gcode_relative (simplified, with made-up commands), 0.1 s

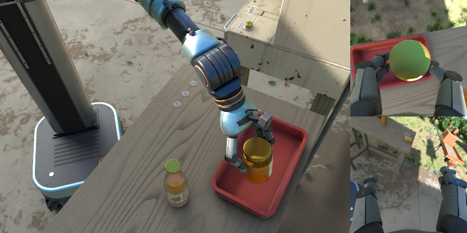R 410 -262 165, 62 65 -45, 78 -47 40, 126, tips 0 -75 146, 12 74 147, -12 74 147. L 605 569 121, 44 27 -86, 53 -85 0, 57, tips 0 39 145, 12 -36 147, -12 -34 146. Camera 924 355 757, -60 9 -80, 23 97 -7

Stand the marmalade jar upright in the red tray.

T2 G91 G1 X-0.7 Y-1.4 Z-6.0 A-0.6 B0.3 C0.0 S42.0
